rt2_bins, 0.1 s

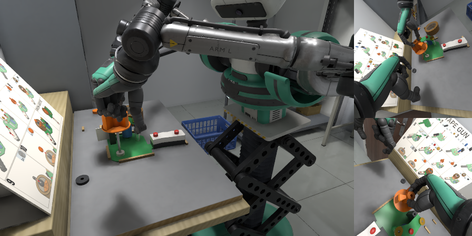R 536 9 186, -3 12 -99, 91 42 2, 19, tips 15 28 124, 24 63 125, 6 63 125, -10 43 56, -22 42 51. L 526 199 212, 1 -1 -100, -35 94 -1, 37, tips 15 -11 113, 15 -83 114, 7 -44 74, -10 -40 66, -21 -39 60. Base. Camera 587 643 440, -33 -84 -43, -93 36 -1

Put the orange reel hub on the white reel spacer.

0 128 128 124 128 127 128 242 128 128 128 128 128 128 128 128 128 128 128 128 128 128 128 128 128 128 128 128 128 156 128 128 128 128 128 128 128 128 128 128 128 128 128 128 128 128 128 128
